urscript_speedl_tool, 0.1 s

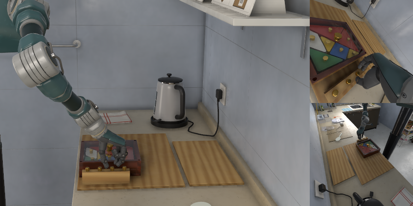R -136 661 1573, 0 100 -1, 82 1 57, 26, tips 15 26 124, 24 67 125, 7 67 125, -10 40 66, -22 39 59. Base. Camera 744, 0 27 96, 100 -2 0

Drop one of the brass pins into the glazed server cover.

speedl(in_tool([0.003, 0.008, 0.031, 0.00, 0.00, 0.00]), a=5)
rq_move(186)
set_thumb([0.000, 0.000, 0.000])
set_index([0.000, 0.000, 0.000])
set_middle([0.000, 0.000, 0.000])
set_ring([0.000, 0.000, 0.000])
set_little([0.000, 0.000, 0.000])
set_base([0.000, 0.000, 0.00])
